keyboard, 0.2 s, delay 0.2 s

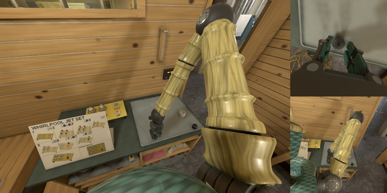R 78 700 384, 0 100 0, 96 0 28, 44. Base. Head -22 40. Camera 753, 0 64 77, 100 0 0

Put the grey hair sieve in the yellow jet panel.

> a1 s1 x40
